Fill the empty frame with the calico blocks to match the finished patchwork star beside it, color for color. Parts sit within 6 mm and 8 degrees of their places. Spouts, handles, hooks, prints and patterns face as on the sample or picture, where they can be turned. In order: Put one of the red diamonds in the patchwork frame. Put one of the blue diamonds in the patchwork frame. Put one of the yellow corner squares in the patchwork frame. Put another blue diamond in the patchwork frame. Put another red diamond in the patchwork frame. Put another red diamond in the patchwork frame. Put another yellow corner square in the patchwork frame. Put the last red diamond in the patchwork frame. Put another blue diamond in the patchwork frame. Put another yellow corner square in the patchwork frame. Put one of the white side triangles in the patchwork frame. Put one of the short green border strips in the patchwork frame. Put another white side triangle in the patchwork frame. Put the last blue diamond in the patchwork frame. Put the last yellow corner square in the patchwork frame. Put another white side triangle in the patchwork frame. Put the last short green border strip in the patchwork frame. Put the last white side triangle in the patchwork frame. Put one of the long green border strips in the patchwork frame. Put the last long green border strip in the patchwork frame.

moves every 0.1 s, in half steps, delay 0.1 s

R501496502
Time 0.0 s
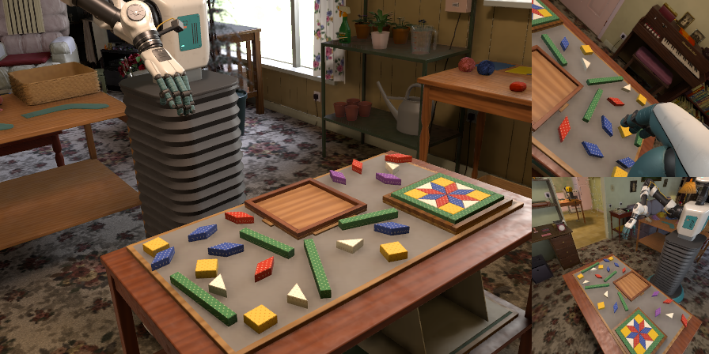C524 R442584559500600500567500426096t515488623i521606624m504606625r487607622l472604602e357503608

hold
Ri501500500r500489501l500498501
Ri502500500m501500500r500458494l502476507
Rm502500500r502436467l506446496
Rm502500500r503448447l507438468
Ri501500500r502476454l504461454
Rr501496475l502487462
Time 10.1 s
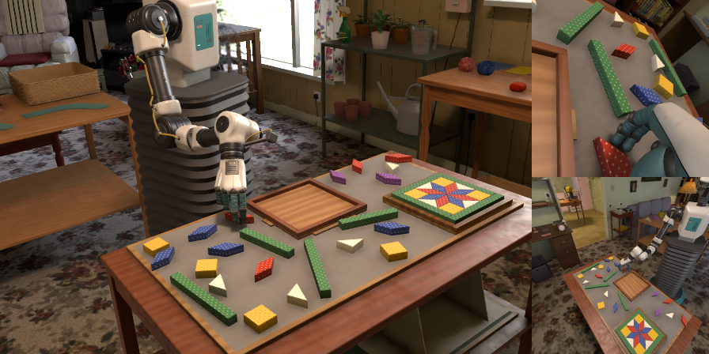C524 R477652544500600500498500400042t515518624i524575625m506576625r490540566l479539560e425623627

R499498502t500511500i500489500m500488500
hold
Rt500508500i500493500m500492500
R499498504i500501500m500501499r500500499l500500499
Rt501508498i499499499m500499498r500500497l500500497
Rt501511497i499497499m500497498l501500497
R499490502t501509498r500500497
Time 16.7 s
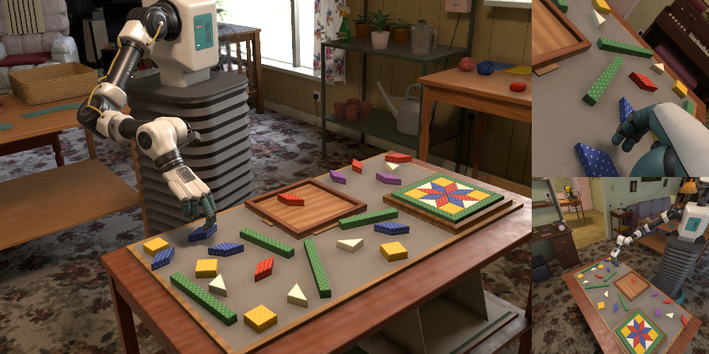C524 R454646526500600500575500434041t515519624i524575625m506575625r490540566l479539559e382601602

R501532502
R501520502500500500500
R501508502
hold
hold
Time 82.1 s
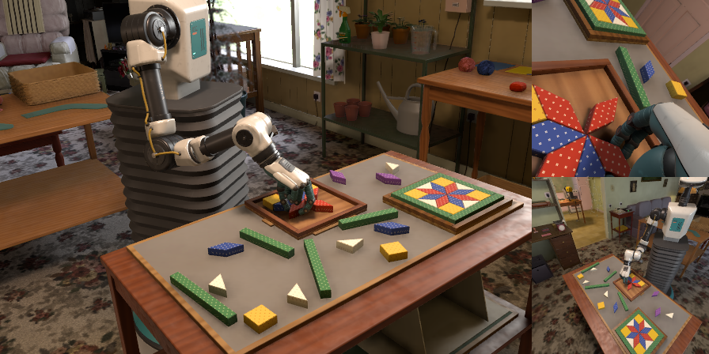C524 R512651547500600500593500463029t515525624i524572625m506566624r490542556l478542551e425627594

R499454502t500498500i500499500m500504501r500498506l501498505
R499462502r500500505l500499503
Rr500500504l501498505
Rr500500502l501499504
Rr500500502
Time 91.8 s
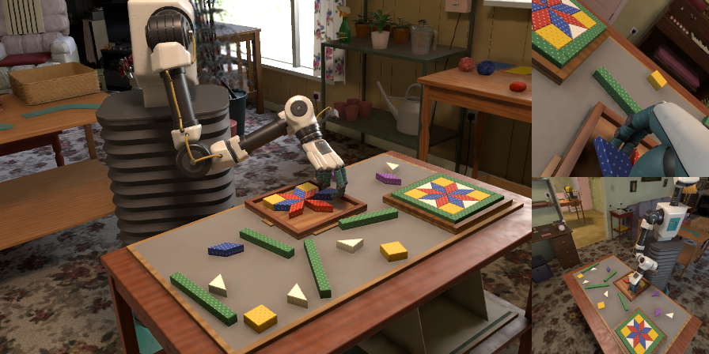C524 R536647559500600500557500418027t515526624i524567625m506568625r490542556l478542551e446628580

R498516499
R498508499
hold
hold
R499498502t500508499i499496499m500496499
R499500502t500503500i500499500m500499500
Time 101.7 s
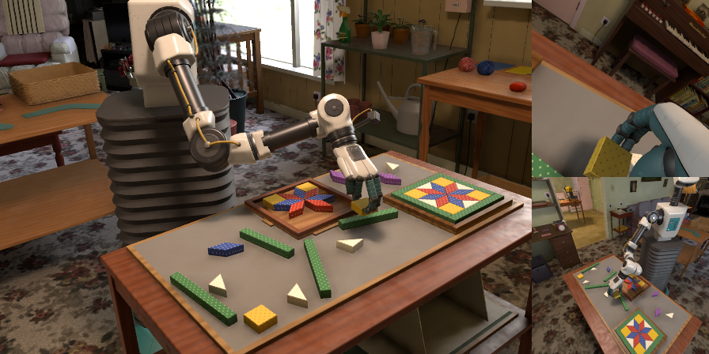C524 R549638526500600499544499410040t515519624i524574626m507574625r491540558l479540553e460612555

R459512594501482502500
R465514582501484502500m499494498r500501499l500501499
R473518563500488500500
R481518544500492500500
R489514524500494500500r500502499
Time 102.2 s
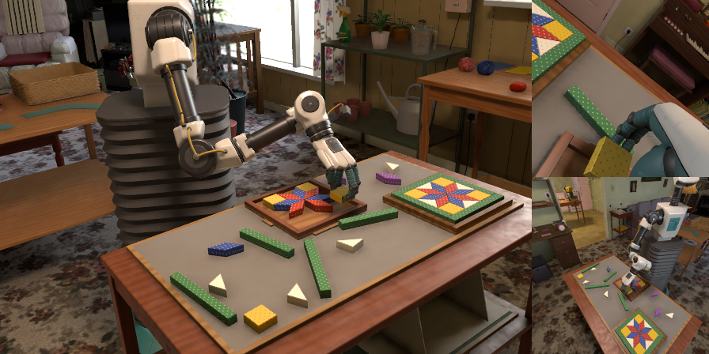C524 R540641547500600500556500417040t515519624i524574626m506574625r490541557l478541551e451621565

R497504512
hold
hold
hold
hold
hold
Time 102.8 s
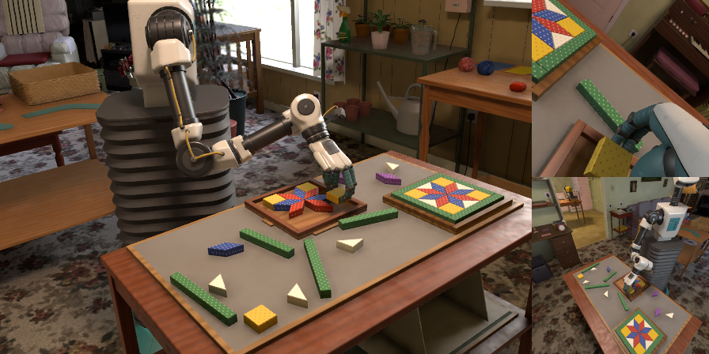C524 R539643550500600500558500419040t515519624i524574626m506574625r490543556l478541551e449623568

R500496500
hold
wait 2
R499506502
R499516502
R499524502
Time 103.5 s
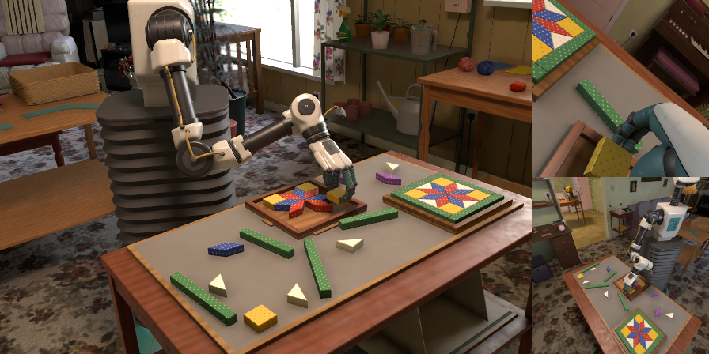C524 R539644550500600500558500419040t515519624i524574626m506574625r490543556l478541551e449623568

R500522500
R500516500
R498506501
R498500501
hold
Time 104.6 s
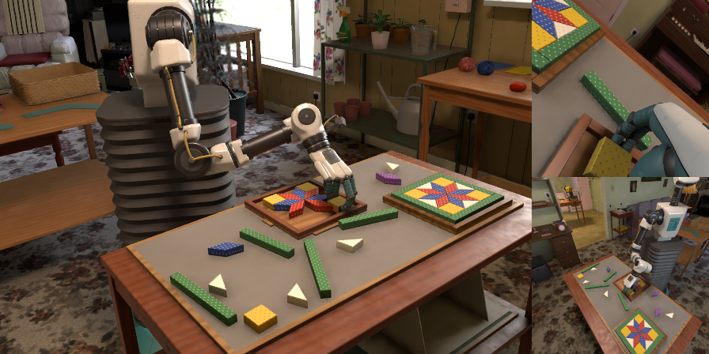C524 R539649549500600500558500419042t516517624i524574626m506574625r490543556l478541551e447624569

R504492501514500510500t500498500i500504500m500503500r500500501l500500501
R506490500517500513500r500498504
R504490501516500511500m500501500r500499503l500498505
R497492512510500507500r500498507l500499503
R486496521t500501500r500499505
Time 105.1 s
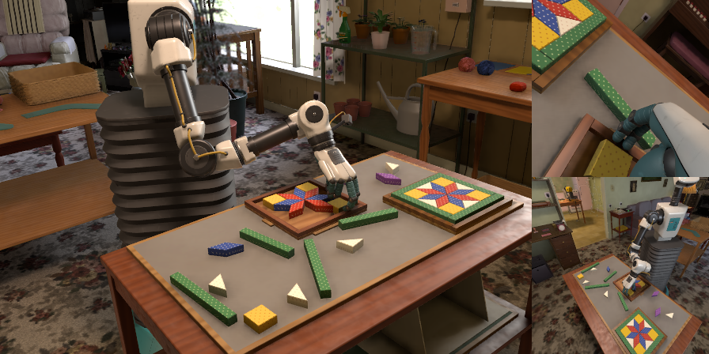C524 R540648549493599510557513419050t515514624i524579625m506578625r490541559l478541553e452621565

R484496526i500499500r500500504l501498503
R486496521r500500502l501498503
R490496512r500500502
Rl500500502
R499494502
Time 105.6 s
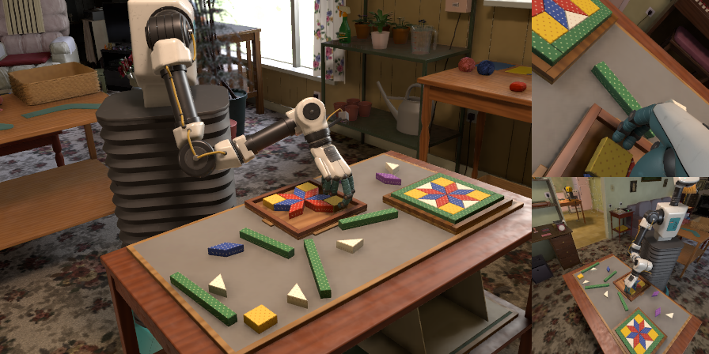C524 R537648554491599512557515419049t515515624i524579626m506579625r490541565l479538558e451622567

R502488501l500501501
R500486500497500497500
R499488502493500494500
R497492503493500496500r500500501
hold
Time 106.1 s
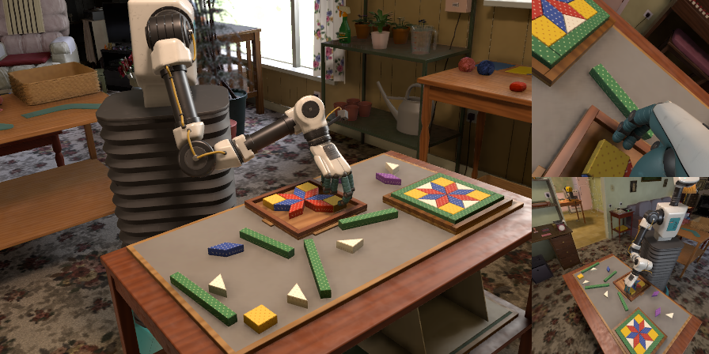C524 R537646553493599510557513419049t515515624i524579626m506579625r490541565l479539559e450622567

hold
hold
R500494494497492497500t500501500i500499500m500499500
R501490484493482494500
R503490470492470491500
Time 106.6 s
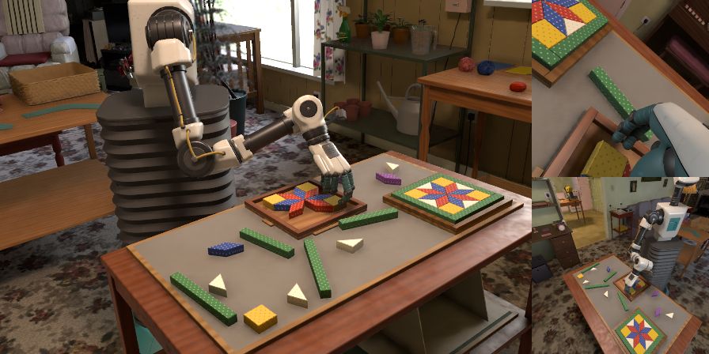C524 R538646553494600507560509421048t515515624i524578626m506578625r490541566l479539559e450623568

R502494459492460491500
R503496449494452492500
R504498445494448492500
R506496445497446495500
R506498445499446498500
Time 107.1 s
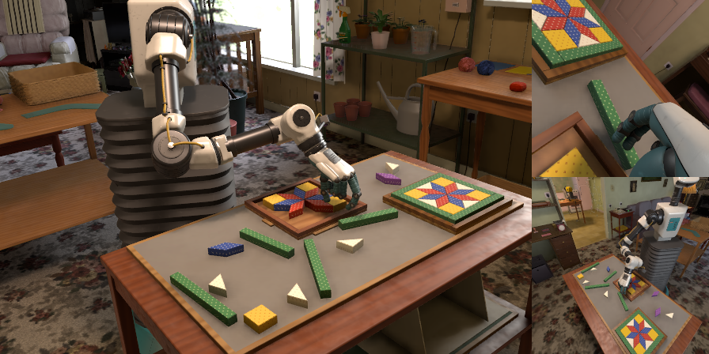C524 R539645541500600500585501448047t515515624i524578626m506578625r490541566l479539559e439609545

R506496443500446500500
R506498443500446500500
R506496443501446498500
R506496443502448499500
R507494448501454498500
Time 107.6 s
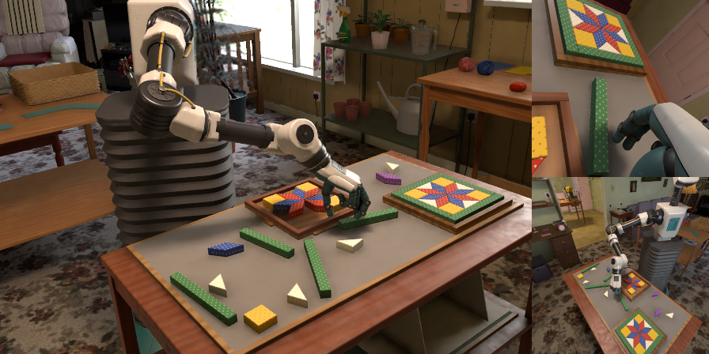C524 R540646526500600500600500492047t515515624i524578626m506578625r490541566l479539559e438574522

R505494454501460498500
R504494459498464499500
R502494459500462500500
R501496461500458500500
R503496461500456500500
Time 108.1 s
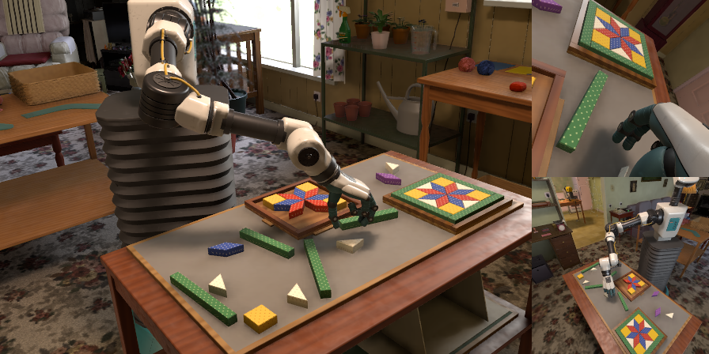C524 R542645514500600500597500525047t515515624i524578626m506578625r490541566l479539559e444569521

R503496461500458500500
R503498461500462500500
R501504469498468499500
R501506484498478499500
hold
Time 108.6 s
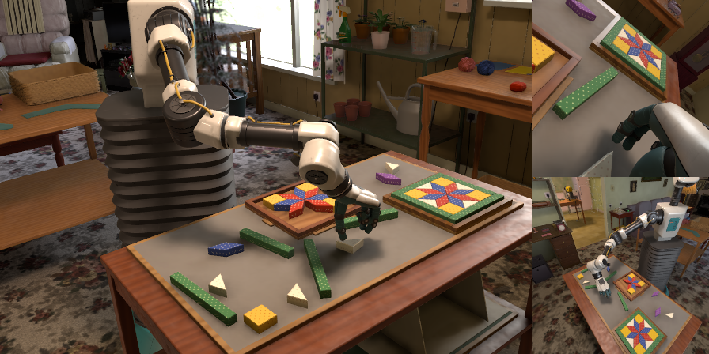C524 R543646505501600500584499554047t515515624i524578626m506578625r490541566l479539559e454582528

R498498499499496502500
hold
hold
R495508503
R495522503
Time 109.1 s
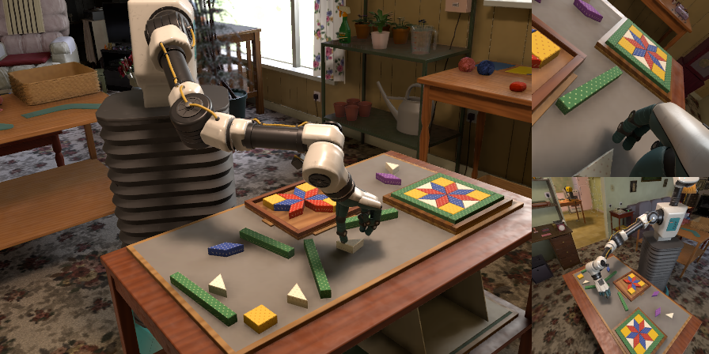C524 R543647504500600500582500557047t515515624i524578626m506578625r490541566l479539559e458584530

R495526503
R499518504
R498508501
hold
hold
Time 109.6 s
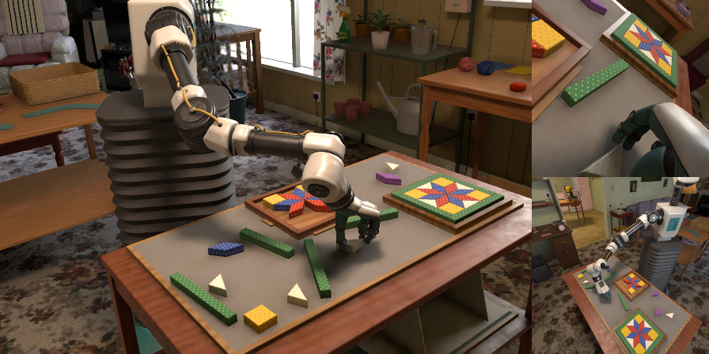C524 R543652504500600500582500557047t515515624i524578626m506578625r490541566l479539559e459587532

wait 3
R497494503
hold
R497494503
hold
hold
R497496503t500511500i500489500m500489500
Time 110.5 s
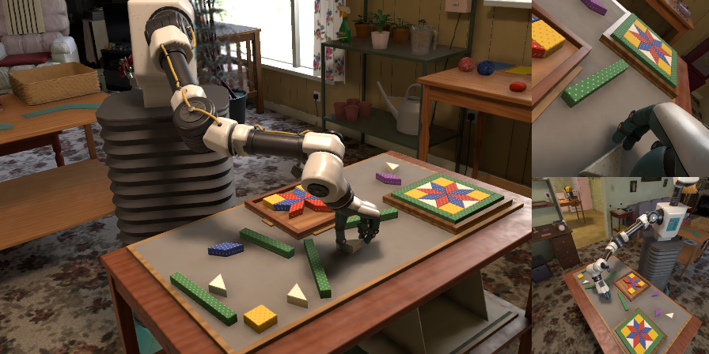C524 R543652504500600500582500557047t515515624i524578626m506578625r490541566l479539559e459587532

R497498503t500504500i500498500m500498500r500500499
Rt500503500i500496500m500497500r499500500
Rt500504500i500495500m500495500
Rt500504500i500494500m500495500
Rt500504500m500495500
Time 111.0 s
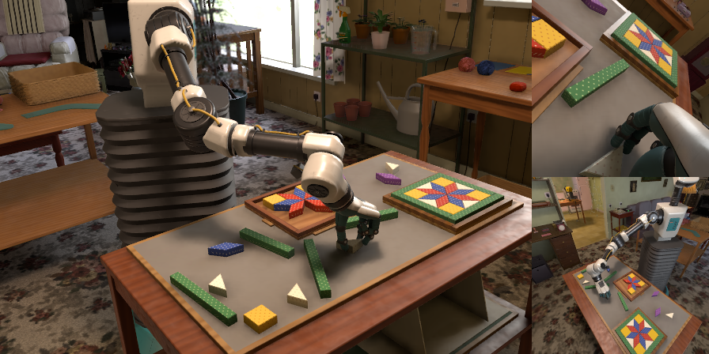C524 R542652504500600500582500557033t515522625i524570626m506570626r490540566l478539559e459587532

Rm500500499
Rt500507499i499496499m500498499r501500498l501500499
Rt501512497i499494498m500497498r501500497l501500497
Rm500496499
R497490503t501512497i499492498m500494498r500500497
R497482503t501510498m500494499r500500497l501500498
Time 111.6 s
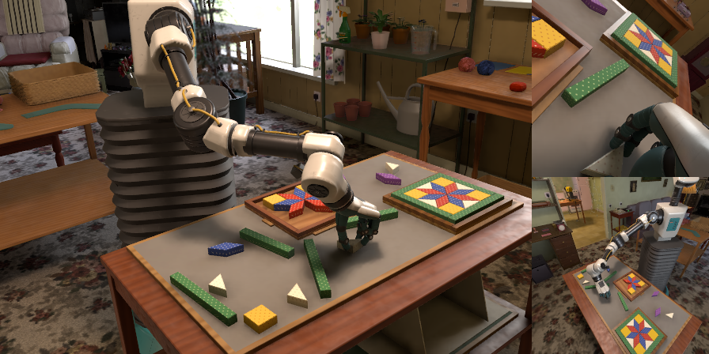C524 R542652504500600500582500557028t515525624i524569625m506568625r490540564l479539557e459587532

R498468501m500495499l500500498
R497458503498502499500m500497500r500500497l500500498
R500452513498508499500l500500498
R501456523500516500500r499500497l500501498
R505470541500526500500
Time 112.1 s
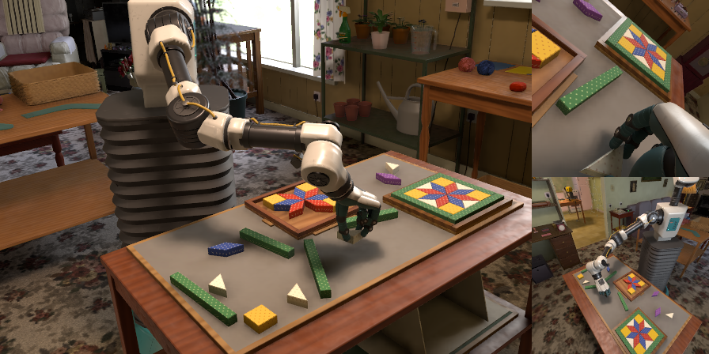C524 R543645505500600499584501555026t515525624i525568625m505566625r491540560l479539554e455583528

R504486556500532500500
R502496570501536498500m501498499r500501498l500501499
R501498575501540498500
R499498579501540498500t501509498l500501499
R496496582502540501500r500502499l500501499
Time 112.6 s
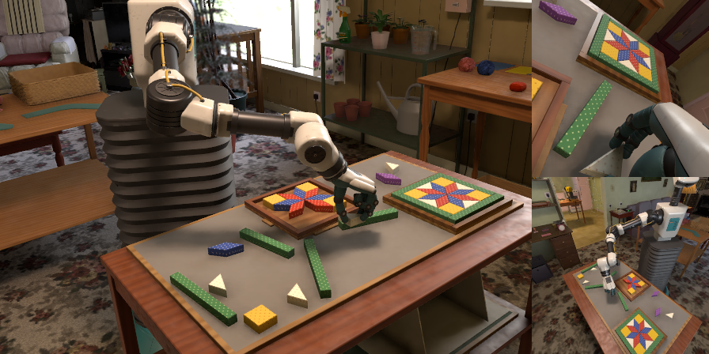C524 R544642518500600499595500531026t515526624i525568625m506566625r490541557l478541552e445572522

R494496584502540501500t501510498
R489498593502542501500
R487498600501544498500
R484496602499544498500
R484494597499542498500
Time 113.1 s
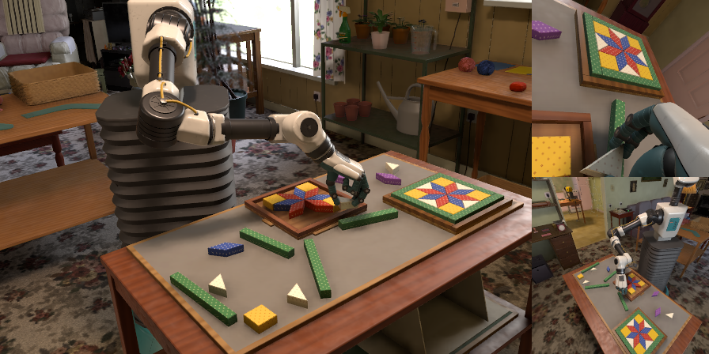C524 R542643540499600500600501497026t515526624i525568625m506566625r490543556l478542551e439585527

R481496592500538500500
R480498590500536500500
R481500578499530502500
R484504562499522502500
R491504537499512502500
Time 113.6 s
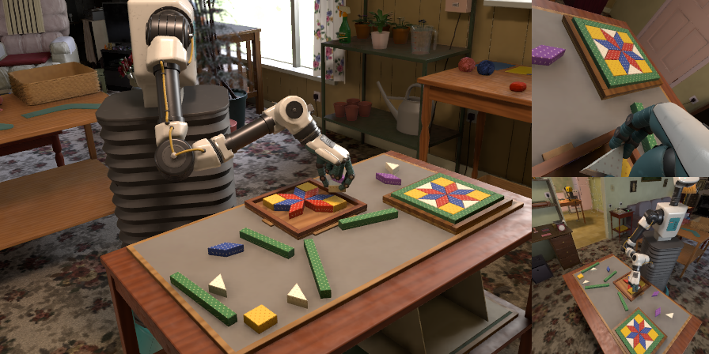C524 R538642562501600500594499465026t515526624i525568625m506566625r490543556l478542551e439620559

R495502517
hold
hold
hold
hold
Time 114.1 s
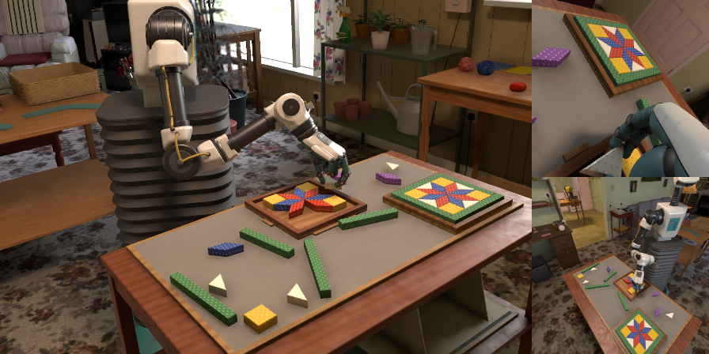C524 R537643567500600500592500460026t515526624i525568625m506566625r490543556l478542551e440625569

hold
R501500502
hold
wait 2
R500506500
R500514500498498499500
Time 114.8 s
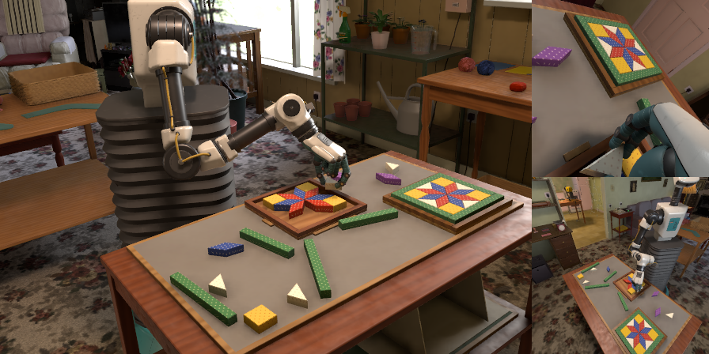C524 R537643567500600500592500460026t515526624i525568625m506566625r490543556l478542551e440625569

R499522502
R499522502500498500500
R501518502
R501508502
R501502504
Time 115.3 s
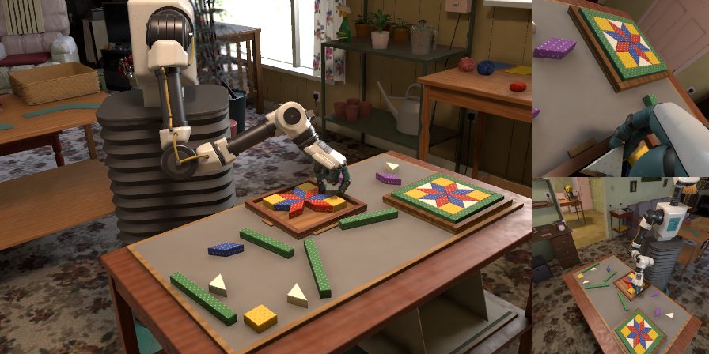C524 R537649567500600500592500461026t515526624i525568625m506566625r490543556l478542551e438625570

hold
R499498502
Rt502509498i498492498m500499500
hold
Rt501505499i499496499
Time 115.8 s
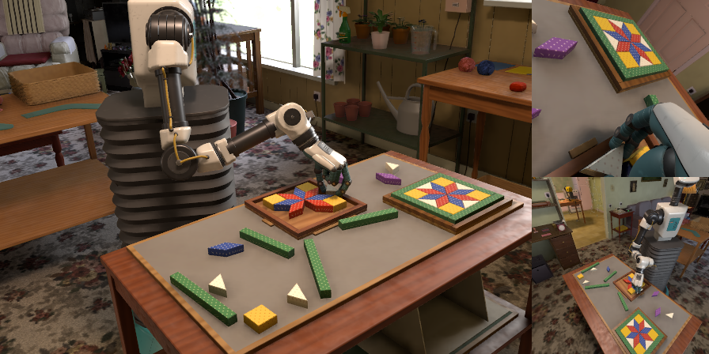C524 R537649567500600500592500461026t516526624i525568625m506566625r490543556l478542551e438625571

R499498502t499500500i501500500m501500500
R499500502t499498500i500502500m500502500
Rt500496500i500504500m500504500
Rt500495500i499505500m500505500
Rt500497500
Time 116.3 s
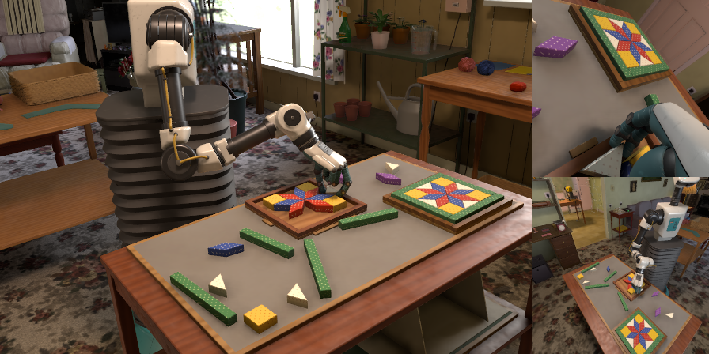C524 R537649567500600500592500461032t515522624i525571625m506569625r490543556l478542551e438625571

hold
Rm500502500r500498502l500499501
R499492502r500498506l501498505
R499486502r500500505l500499504
R506482502i499500500m500501500r500499503l501498504
R513484504r500500502l501498503
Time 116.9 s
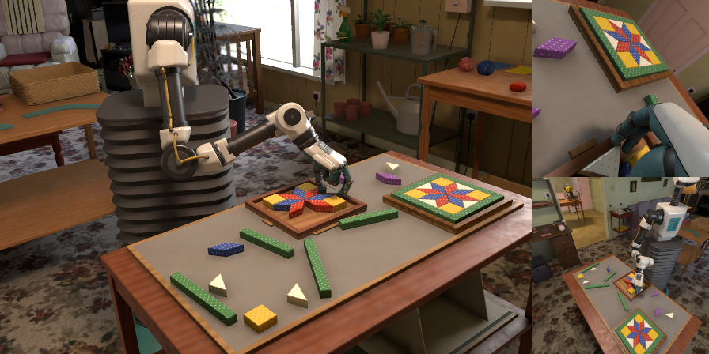C524 R537648567500600500592500461038t515520624i524574626m506573625r490541561l478540555e438625571

R529488507r500500502l501499503
R551494511r500500502
R555498512r500500502l500500502
R538504511r500500502
R515508505t500499500r500500502l500500501
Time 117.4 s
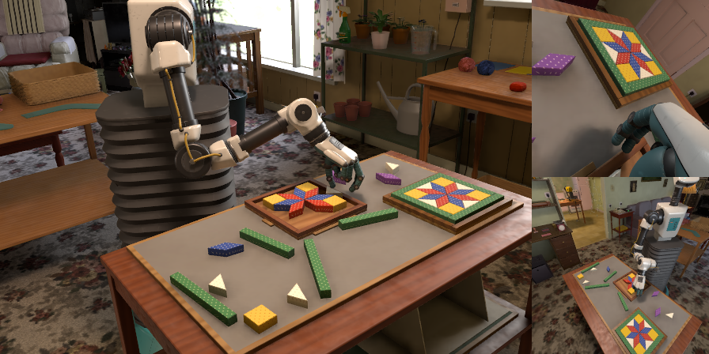C524 R546647568500600500592500461039t515520624i524574626m506574625r490541564l479539558e448626576

R504510501
R492508498r500499501
R477502493
R469498491
R471498491
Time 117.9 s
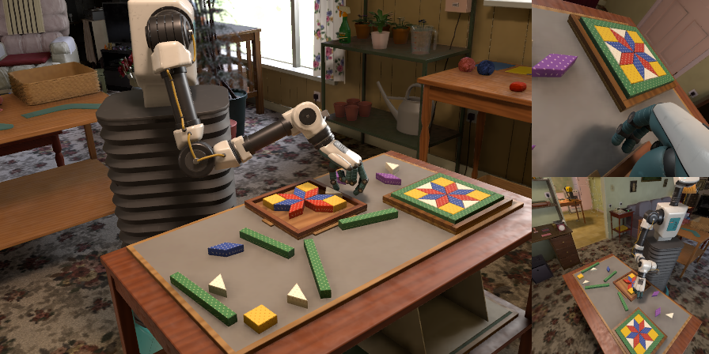C524 R547649568500600500592500461039t515520624i524574626m506574625r490540566l479539559e448626577

R481498494
R488498497
R496494501
R501490502
R503484503
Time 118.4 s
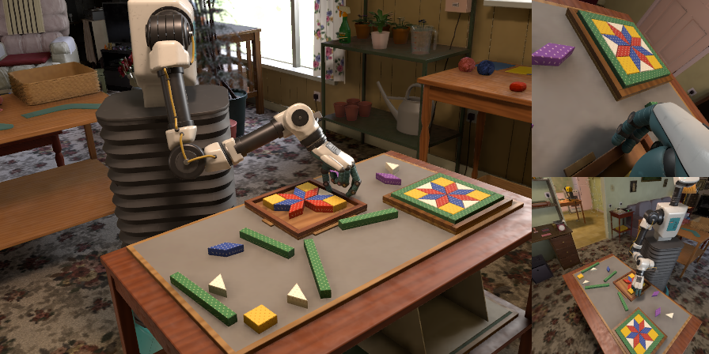C524 R542649566500600500592500461039t515519624i524574626m506574625r490540566l479539559e443626573

R501480502
R499482502
hold
hold
R499496502
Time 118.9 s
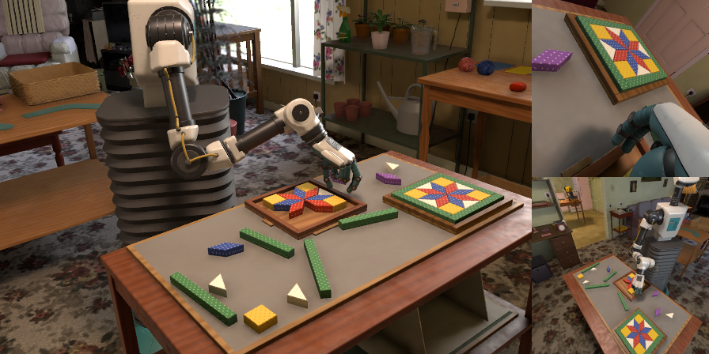C524 R543646566500600500592500461039t515519624i524574626m506574625r490540566l479539559e445625572

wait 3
R503490490500508500500t500502500i500499500m500499500
R509482478500518500500t500507499i500496499m500497499r500500499l500501499
R518478461500532500500t500501500i500499500m500499500r499500500l500500501
R523482451500542500500t500505500i500497500m500498500r500500499l501500500
R526486439498550499500t500500501i500500501m500500501r500500501
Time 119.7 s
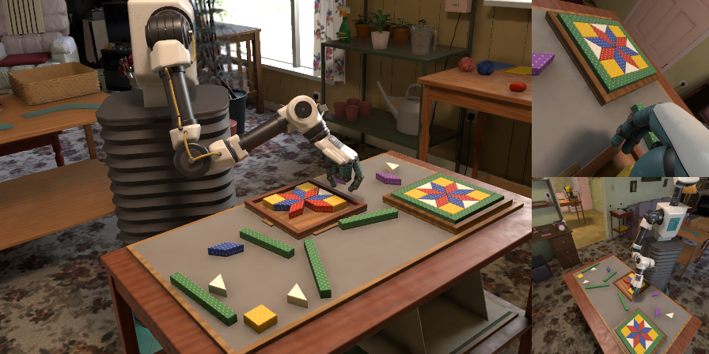C524 R544644562500600500587500451033t515523624i524572625m506572625r490540565l478539559e448624571

R529490431498554499500t500505500i500497500m500498500r500500499
R529496429500556500500t500499500i500499500m500499500r500500501
R531500430500556500500l500500501
R528504435498552499500
R523508444498546499500
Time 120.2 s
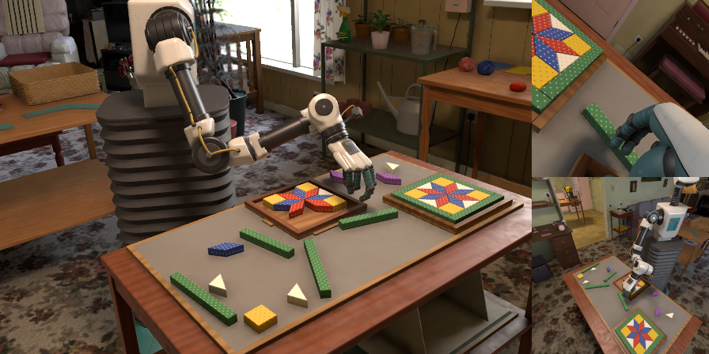C524 R552643545500600501557500418031t515524624i524570625m506571625r490540566l479539559e461621570

R517512457498534499500
R511514470500524500500
R504508487500512500500
R501500496
R499496502498500499500
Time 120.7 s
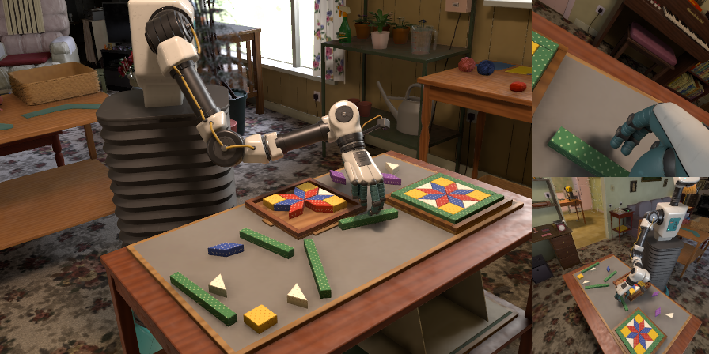C524 R556646535500600501533501405032t515523624i524570625m506571625r490540566l479539560e470617571

hold
hold
R497512503
R497524503
R497528503
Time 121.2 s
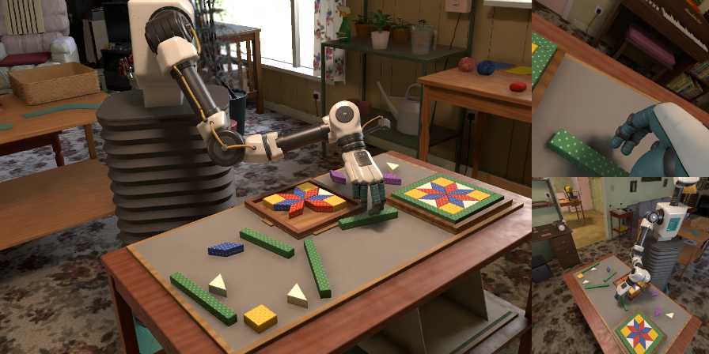C524 R556647535500600500533500405032t515523624i524570625m506571625r490540566l479539560e470617571

R498518501
R498508501
hold
hold
hold
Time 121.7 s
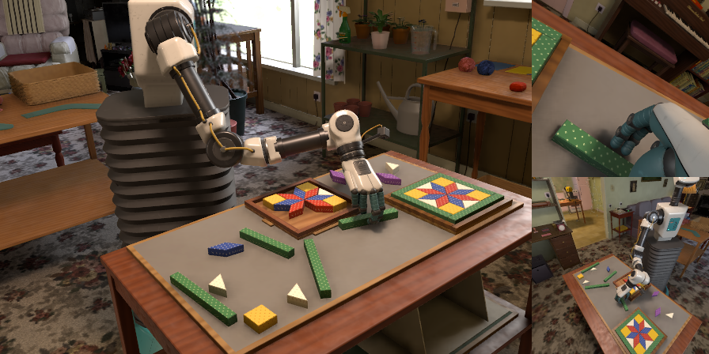C524 R556652535500600500533500405032t515523624i524570625m506571625r490540566l479539560e469618572

hold
hold
R498494499
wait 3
Rt500505500i500495500m500494500
R498498501t500510500m500490500
Rt500504500i500495500m500495500
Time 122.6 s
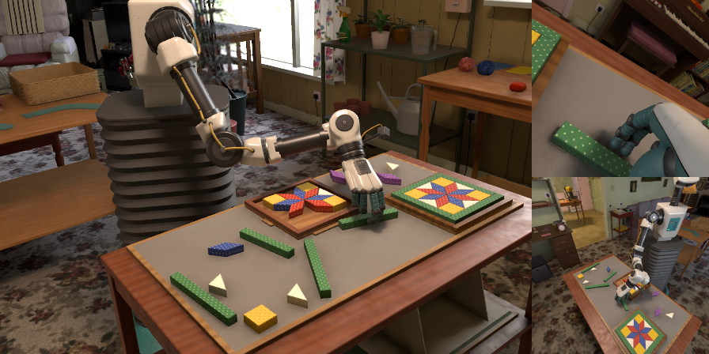C524 R556652535500600500533500405027t515525624i524568626m506568625r490540566l479539560e469618572

Rt500504500i500494500m500495500
Rt500501500i500499500m500499500
Rt500506499i500498499m500497499r500500498l500500499
Rt501510497i499497498m500496498r500500497l500500497
Rt501511497i499496499m500495498l501500497
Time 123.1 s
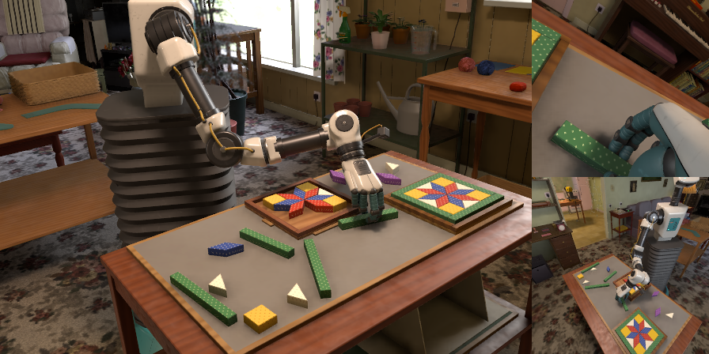C524 R556652535500600500533500405018t515530625i524564625m506563625r490540566l479539559e469618572

R499490504t501511497i499494499m500494498r500500497
R499482504r500500497l501501497
R499468502
R498458501r500500497
R494452507500492500500r500500497l500500498
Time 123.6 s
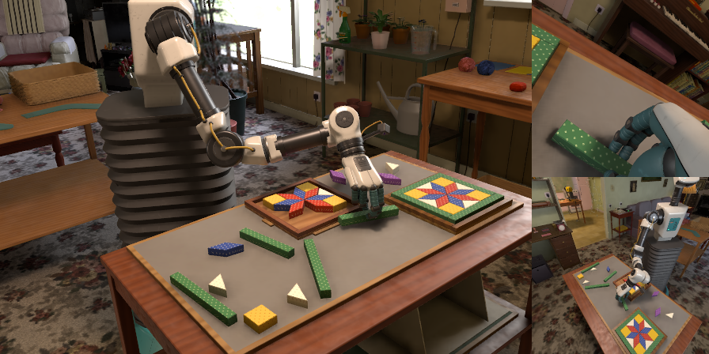C524 R556648535500600500533500405017t515531624i523563625m506563625r490540561l479540555e469618572

R490454514500482500500
R485462523500468500500i500495498r500501497l500500498
R483470528500458500500
R479480536500450500500
R478484537500444500500r499501499l500501499
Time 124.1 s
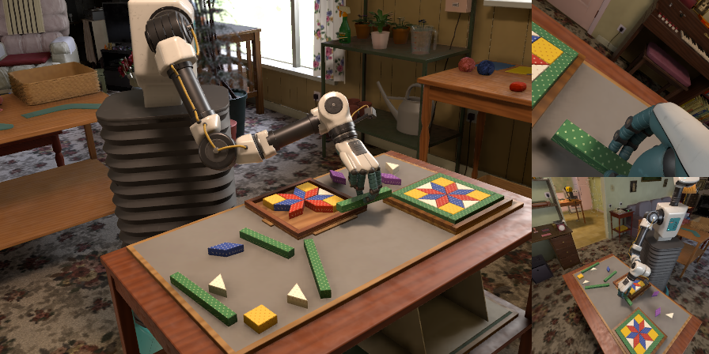C524 R553640539500600500553500416017t515531624i524563625m506563625r490541557l479540552e465618567

R478490539500442500500
R478490539500442500500
R478492539500442500500r500502499l500501499
R477492541502442501500
R477494541502442501500
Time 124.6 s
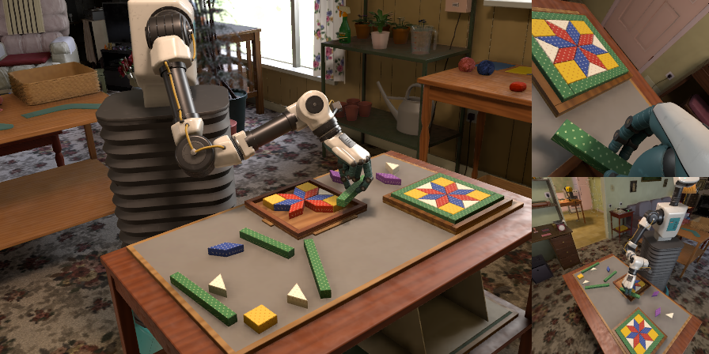C524 R548638549500600499587499451017t515531624i524563625m506563625r490542556l478541551e452616556

R478496539502442501500
R478498539500442500500
R480500540500442500500
R480500540502442501500
R480502540502442501500
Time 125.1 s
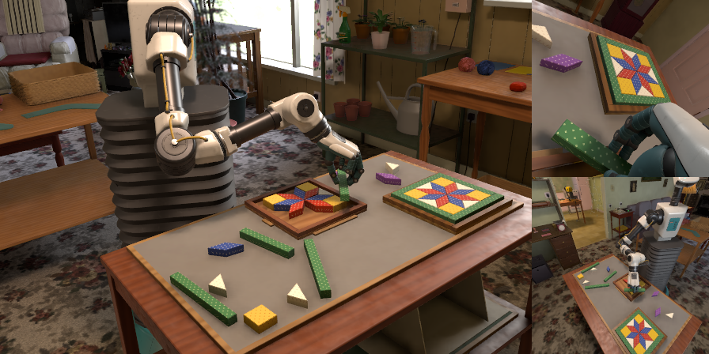C524 R543638558500600499600500499017t515531624i524563625m506563625r490543556l478542551e442607543

R478504539502442501500
R478508539501442498500
R482508534501448498500
R485510531500454500500
R489510524502464501500
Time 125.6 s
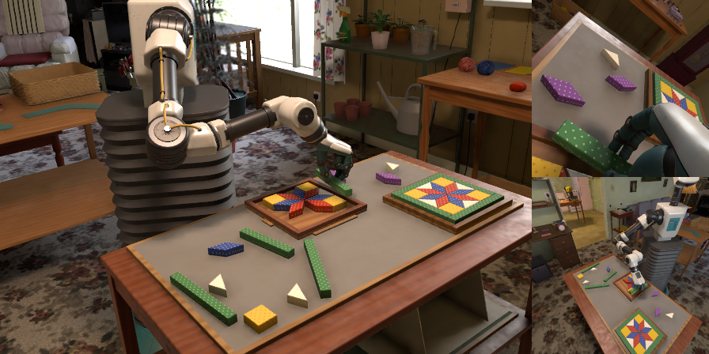C524 R538640567500600500589500545017t515531624i524563625m506563625r490543556l478542551e439598535

R492512519502474501500
R495508511500486500500
hold
R499496502500500500500
hold
